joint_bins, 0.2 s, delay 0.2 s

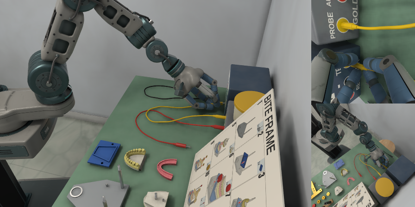R joints -7 -10 23 119 24 -4 -109, 739 34 36, 71 -21 -67, -26 81 -52, 20, tips 0 -26 158, 13 0 159, 0 13 159, -18 0 158. Torso joints 523. Base. Camera 533 -683 607, 1 78 -62, 100 -3 -2

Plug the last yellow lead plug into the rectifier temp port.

128 128 126 127 128 131 127 9 128 128 128 128 128 128 128 128 128 128 128 128 128 128 128 128
